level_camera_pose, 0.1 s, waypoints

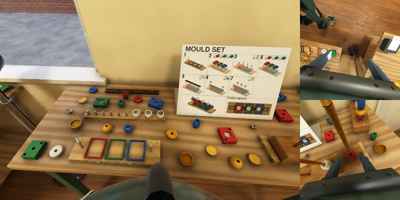R 653 405 204, 18 74 65, 97 0 -26, 57. L -556 192 99, 0 100 0, -100 0 5, 110. Base. Camera 501, 0 70 72, 100 0 0
R663601301518574565597500474057 L361548275500600500400500505110 B500500500

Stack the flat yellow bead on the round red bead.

R650593294510576564599500485059 B501501500
